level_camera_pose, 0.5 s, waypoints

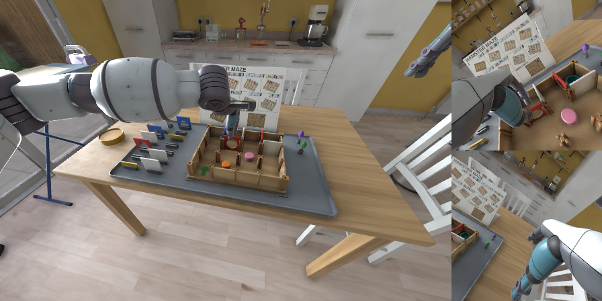R 449 109 345, 0 100 0, 21 0 98, 119, tips 21 -14 152, 30 130 154, 6 130 155. L 23 363 508, 3 100 4, -23 5 -97, 13, tips 21 -42 153, 29 -74 154, 6 -75 154. Base. Head 12 42. Camera 476, 0 67 74, 100 0 0
R612527336500600500521500598119t500500500i500500500m500500500 L506591377503600504477505403013t500500500i500500500m500500500 B500500500 E500500

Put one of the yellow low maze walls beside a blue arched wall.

L463586391502600503479504402014t500501501i500499501
